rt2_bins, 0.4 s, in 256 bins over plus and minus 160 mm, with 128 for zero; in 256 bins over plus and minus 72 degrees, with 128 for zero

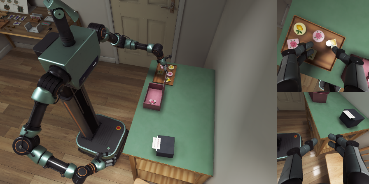R 392 -338 109, 31 78 -54, 95 -20 25, 28, tips 0 -23 145, 12 22 146, -12 22 146. L 503 494 106, 34 15 -93, 43 -90 2, 49, tips 0 34 145, 12 -33 146, -12 -32 147. Base. Camera 713 -631 1261, -24 56 -79, 93 36 -3

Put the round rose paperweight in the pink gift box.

0 128 128 128 128 128 128 198 128 128 128 128 128 128 128 128 128 141 143 126 128 130 139 155 128 128 128 128 128 128 128 128 128 128 128 128
